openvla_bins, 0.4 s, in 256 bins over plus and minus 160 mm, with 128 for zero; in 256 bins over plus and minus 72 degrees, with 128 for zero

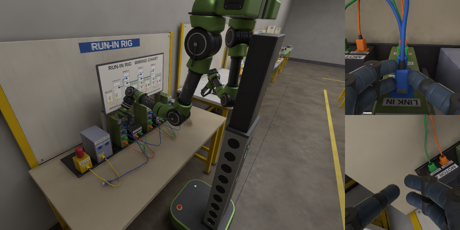R 288 -182 1543, -42 68 60, -84 -3 -55, 6, tips 0 -12 146, 12 11 146, -12 11 147. L -317 77 1130, -10 83 54, -65 36 -67, 10, tips 0 14 145, 12 -14 146, -12 -13 146. Base. Camera 843, 5 -87 -50

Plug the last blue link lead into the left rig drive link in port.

129 128 128 128 128 128 12 128 128 128 128 128 128 128 128 128 122 125 131 128 128 128 0 128 128 128 128 128 128 128 128 128 128 128 128
